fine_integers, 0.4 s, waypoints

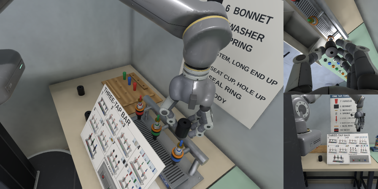R 701 -299 315, 6 -3 -100, 90 -44 7, 37, tips 0 -29 176, 30 23 177, 0 31 178, -30 24 177. Camera 473 -584 703, 22 73 -65, 97 -24 6
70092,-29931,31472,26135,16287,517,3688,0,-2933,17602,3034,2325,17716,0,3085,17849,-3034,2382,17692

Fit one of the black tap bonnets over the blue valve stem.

70411,-31054,29838,25750,16678,516,2196,0,-2231,17393,3034,2339,17807,0,2119,17588,-3034,2349,17689
